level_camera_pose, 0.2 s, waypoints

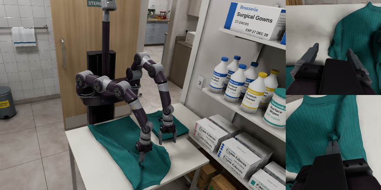R 91 951 882, -5 97 -22, -91 -13 -38, 3. L 263 906 1012, 10 94 -32, -95 0 -30, 94. Base. Camera 1815, 5 48 87, 99 -10 0
R523738470495597478409487462003 L566726503510594468405500470094 B500500500

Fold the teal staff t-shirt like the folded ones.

R524739471495597478408487462000 L566726503510594468405500469094
